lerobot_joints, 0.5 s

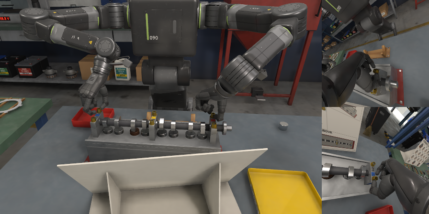R joints 95 46 -108 127 48 -89 113, 420 -192 161, 0 1 -100, 89 -46 0, 9, tips 18 30 107, 18 65 108, 6 43 74, -10 40 66, -21 39 59. L joints 96 40 -110 83 132 -86 -113, 416 200 162, 0 -1 -100, 84 54 -1, 9, tips 17 -30 107, 18 -64 108, 7 -43 74, -10 -40 66, -22 -39 59. Torso joints 339. Base. Camera 1079 128 582, -86 -13 -50, -13 99 -2
{"right_j1.pos": 94.7, "right_j2.pos": 46.4, "right_j3.pos": -107.7, "right_j4.pos": 127.3, "right_j5.pos": 48.2, "right_j6.pos": -89.4, "right_j7.pos": 113.0, "right_grip.pos": 10, "right_thumb_x.pos": 17.9, "right_thumb_y.pos": 29.7, "right_thumb_z.pos": 106.5, "right_index_x.pos": 17.8, "right_index_y.pos": 64.8, "right_index_z.pos": 107.7, "right_middle_x.pos": 6.1, "right_middle_y.pos": 43.3, "right_middle_z.pos": 74.3, "right_ring_x.pos": -9.9, "right_ring_y.pos": 40.1, "right_ring_z.pos": 66.4, "right_little_x.pos": -21.5, "right_little_y.pos": 38.8, "right_little_z.pos": 59.4, "left_j1.pos": 96.4, "left_j2.pos": 40.4, "left_j3.pos": -110.3, "left_j4.pos": 82.5, "left_j5.pos": 132.4, "left_j6.pos": -86.5, "left_j7.pos": -113.0, "left_grip.pos": 10, "left_thumb_x.pos": 17.4, "left_thumb_y.pos": -29.6, "left_thumb_z.pos": 106.5, "left_index_x.pos": 17.7, "left_index_y.pos": -64.3, "left_index_z.pos": 107.8, "left_middle_x.pos": 6.7, "left_middle_y.pos": -43.4, "left_middle_z.pos": 73.7, "left_ring_x.pos": -9.7, "left_ring_y.pos": -40.4, "left_ring_z.pos": 66.2, "left_little_x.pos": -21.5, "left_little_y.pos": -39.5, "left_little_z.pos": 59.1, "t1.pos": 338.6, "forward.pos": 0.0, "left.pos": 0.0, "turn_left.pos": 0.0}

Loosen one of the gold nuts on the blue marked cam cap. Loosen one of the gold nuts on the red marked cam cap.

{"right_j1.pos": 97.8, "right_j2.pos": 28.1, "right_j3.pos": -110.7, "right_j4.pos": 106.3, "right_j5.pos": 81.8, "right_j6.pos": -107.5, "right_j7.pos": 164.7, "right_grip.pos": 10, "right_thumb_x.pos": 17.9, "right_thumb_y.pos": 28.8, "right_thumb_z.pos": 106.8, "right_index_x.pos": 17.8, "right_index_y.pos": 64.5, "right_index_z.pos": 107.6, "right_middle_x.pos": 6.0, "right_middle_y.pos": 43.4, "right_middle_z.pos": 74.5, "right_ring_x.pos": -10.0, "right_ring_y.pos": 40.3, "right_ring_z.pos": 65.9, "right_little_x.pos": -21.3, "right_little_y.pos": 38.7, "right_little_z.pos": 59.4, "left_j1.pos": 97.6, "left_j2.pos": 28.2, "left_j3.pos": -112.4, "left_j4.pos": 84.4, "left_j5.pos": 114.2, "left_j6.pos": -105.0, "left_j7.pos": -154.5, "left_grip.pos": 10, "left_thumb_x.pos": 17.5, "left_thumb_y.pos": -29.6, "left_thumb_z.pos": 106.5, "left_index_x.pos": 17.6, "left_index_y.pos": -63.7, "left_index_z.pos": 107.8, "left_middle_x.pos": 6.7, "left_middle_y.pos": -43.4, "left_middle_z.pos": 73.9, "left_ring_x.pos": -9.7, "left_ring_y.pos": -40.5, "left_ring_z.pos": 66.4, "left_little_x.pos": -21.4, "left_little_y.pos": -39.3, "left_little_z.pos": 59.1, "t1.pos": 341.5, "forward.pos": 0.1, "left.pos": -0.1, "turn_left.pos": 0.0}
